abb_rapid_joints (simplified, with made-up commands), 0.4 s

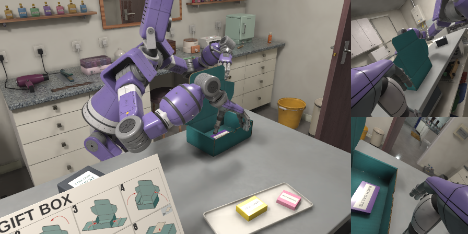R joints 67 67 -16 120 79 -80 8, 479 -273 956, 0 0 -100, 86 51 0, 96, tips 15 -11 123, 21 104 124, 4 105 125, -13 105 122. L joints 68 52 -8 106 118 -94 -39, 420 199 998, -11 -38 -92, -10 92 -37, 51, tips 15 -14 125, 21 -80 125, 4 -80 125, -13 -80 122. Torso joints 348. Base. Camera 467 -1228 1467, -18 88 -44, 98 19 -3
T_ROB_R: MoveAbsJ [67.1,67.3,-16.1,120.1,78.6,-80.3,7.5], v10, fine, tool0;
T_ROB_R: g_MoveTo 96.0;
T_ROB_R: Set_thumb [15.5,-11.3,123.3];
T_ROB_R: Set_index [21.1,104.4,124.3];
T_ROB_R: Set_middle [4.2,105.2,125.4];
T_ROB_R: Set_ring [-12.8,105.4,121.7];
T_ROB_L: MoveAbsJ [67.8,52.0,-7.8,106.3,118.1,-94.2,-38.7], v10, fine, tool0;
T_ROB_L: g_MoveTo 51.1;
T_ROB_L: Set_thumb [15.2,-13.7,124.6];
T_ROB_L: Set_index [21.0,-79.7,125.2];
T_ROB_L: Set_middle [3.9,-80.0,125.3];
T_ROB_L: Set_ring [-12.7,-80.1,121.7];
Set_torso [347.9];
Set_base [0.0,0.0,0.0];

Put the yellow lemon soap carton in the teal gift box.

T_ROB_R: MoveAbsJ [60.4,73.6,-12.1,115.5,72.8,-76.1,16.6], v200, fine, tool0;
T_ROB_R: Set_thumb [15.5,-11.4,123.6];
T_ROB_R: Set_index [21.1,104.5,124.3];
T_ROB_R: Set_middle [4.3,105.4,125.4];
T_ROB_R: Set_ring [-12.8,105.6,121.7];
T_ROB_L: MoveAbsJ [67.9,52.0,-7.8,106.4,118.1,-94.2,-38.7], v10, fine, tool0;
T_ROB_L: g_MoveTo 50.9;
T_ROB_L: Set_thumb [14.7,-13.6,124.1];
T_ROB_L: Set_index [21.0,-80.2,125.2];
T_ROB_L: Set_middle [4.1,-80.6,125.3];
T_ROB_L: Set_ring [-12.7,-79.9,121.7];
Set_base [0.1,0.1,0.0];
